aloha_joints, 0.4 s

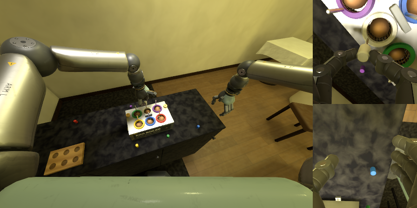R joints 104 53 -125 84 -67 10 -85, 557 -430 1030, 0 -1 -100, -90 -43 1, 77, tips 0 -49 145, 23 47 147, 0 46 147, -23 47 146. L joints 103 21 -115 92 -62 8 136, 578 74 1068, 9 -11 -99, -89 43 -13, 11, tips 0 13 143, 23 -77 145, 0 -16 146, -23 -78 145. Torso joints 889. Base. Head 0 52. Camera 132 -2 1613, 62 0 -79, 0 -100 0
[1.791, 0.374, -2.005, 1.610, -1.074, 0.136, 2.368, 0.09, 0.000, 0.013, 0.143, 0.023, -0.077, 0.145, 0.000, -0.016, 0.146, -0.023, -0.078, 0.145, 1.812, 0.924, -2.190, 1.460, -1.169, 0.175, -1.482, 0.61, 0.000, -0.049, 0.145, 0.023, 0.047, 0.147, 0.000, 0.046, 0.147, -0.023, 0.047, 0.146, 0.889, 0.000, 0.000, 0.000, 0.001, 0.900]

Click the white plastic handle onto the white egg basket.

[1.789, 0.374, -2.006, 1.609, -1.073, 0.134, 2.366, 0.00, 0.000, -0.016, 0.126, 0.023, -0.077, 0.145, 0.000, 0.033, 0.109, -0.023, -0.078, 0.145, 1.812, 0.923, -2.190, 1.458, -1.169, 0.176, -1.482, 0.62, 0.000, -0.049, 0.145, 0.023, 0.047, 0.147, 0.000, 0.047, 0.147, -0.023, 0.047, 0.147, 0.889, 0.000, 0.000, 0.000, -0.001, 0.900]
